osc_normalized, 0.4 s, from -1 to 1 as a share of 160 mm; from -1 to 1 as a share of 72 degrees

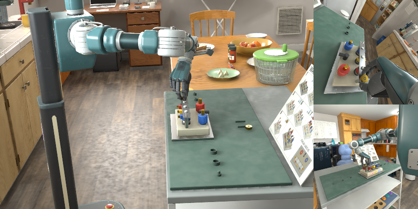R 426 -224 916, 0 0 -100, -69 -72 0, 21, tips 15 26 124, 24 61 126, 6 63 125, -10 40 66, -22 39 60. Base. Camera -216 -1800 1548, 29 88 -36, 94 -33 -5

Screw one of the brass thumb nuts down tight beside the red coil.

[-0.006, -0.002, -0.003, -0.001, 0.000, -0.389, 0.83, 0.006, 0.083, -0.022, -0.004, -0.034, -0.013, 0.000, -0.028, -0.013, 0.000, 0.000, -0.007, 0.003, 0.002, -0.007, 0.000, 0.000, 0.000]
